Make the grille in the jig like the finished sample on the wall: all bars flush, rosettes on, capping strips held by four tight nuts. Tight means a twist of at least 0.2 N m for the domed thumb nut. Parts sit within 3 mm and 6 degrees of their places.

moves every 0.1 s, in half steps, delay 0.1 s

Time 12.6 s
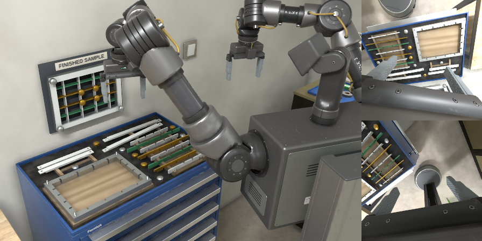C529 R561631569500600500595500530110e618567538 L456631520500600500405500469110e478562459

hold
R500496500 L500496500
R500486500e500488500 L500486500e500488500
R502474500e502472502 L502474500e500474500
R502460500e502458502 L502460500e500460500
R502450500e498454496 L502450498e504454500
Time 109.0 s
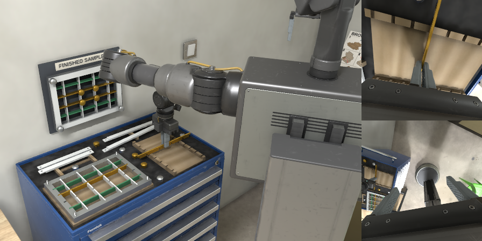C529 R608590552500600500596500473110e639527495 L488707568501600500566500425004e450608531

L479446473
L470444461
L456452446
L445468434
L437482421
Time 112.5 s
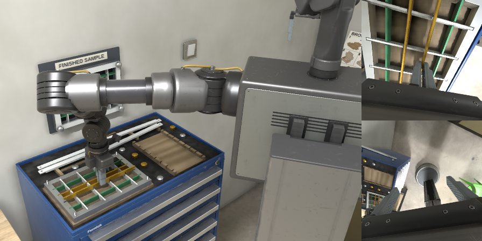C529 R608590552500600500596500473110e639527495 L435704503500600500566500425004e426596456

L502508502
hold
hold
L500500502
L498502500
hold
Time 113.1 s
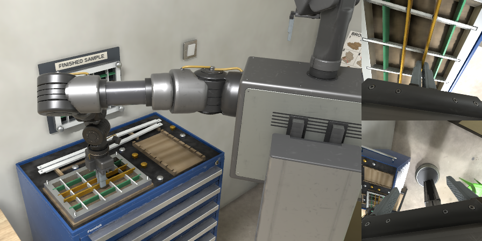C529 R608590552500600500596500473110e639527495 L435706503500600500566500424004e426598456

L500500498
L500500496
L502500496
hold
L504502500
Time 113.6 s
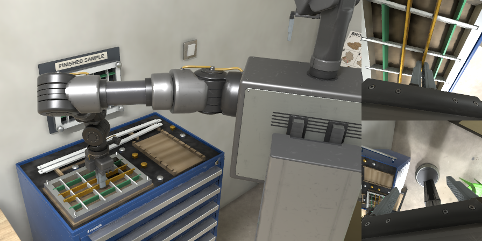C529 R608590552500600500596500473110e639527495 L435706502500600500566500425004e426598456

hold
L504500502
L502500502
L500502500
L500506500
L500508500
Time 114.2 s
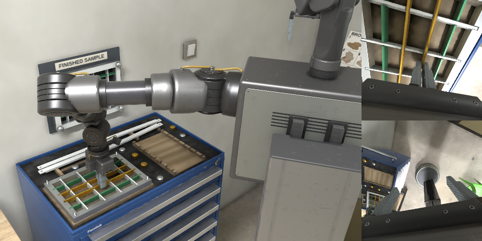C529 R608590552500600500596500473110e639527495 L435707503500600500566500425004e426598456

L500510500
L500510500
L500510498
hold
L500500502500500500500
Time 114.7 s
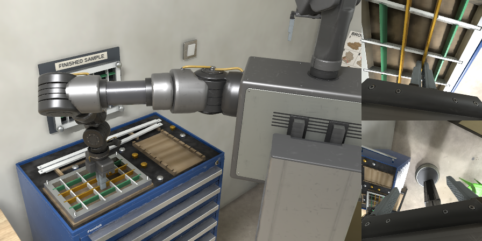C529 R608590552500600500596500473110e639527495 L435708503500600500566501425004e426599457

L500500500
hold
hold
L500500500500500500500
hold
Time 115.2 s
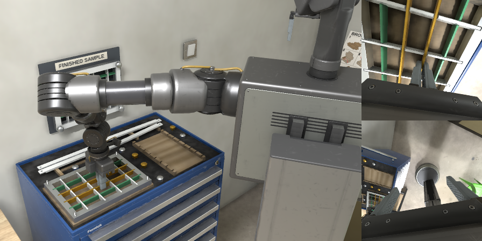C529 R608590552500600500596500473110e639527495 L435708503500600500566500425004e426598457

L500502500500500500530
hold
hold
L500500498
hold
